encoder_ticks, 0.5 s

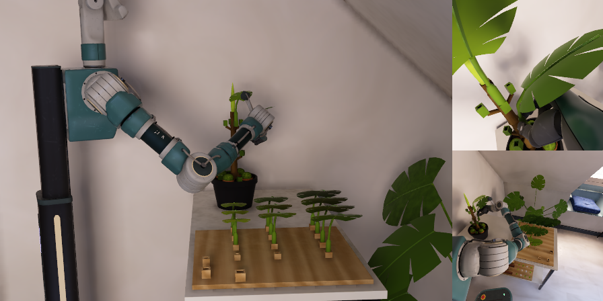R joints 41 22 -29 90 83 -68 23, 561 48 260, -38 74 -55, 89 46 1, 0, tips 17 35 123, 18 55 126, 6 45 62, -10 43 56, -22 42 51. Torso joints 737. Base. Camera -197 -1810 594, 35 92 -19, 93 -36 -2
2514,2303,1721,3069,2998,1277,2314,0,17,35,123,18,55,126,6,45,62,-10,43,56,-22,42,51,737,0,0,2048

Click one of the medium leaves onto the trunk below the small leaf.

2540,2281,1709,3034,2995,1272,2299,0,19,49,118,20,38,118,6,45,62,-10,42,57,-21,41,51,737,0,0,2048
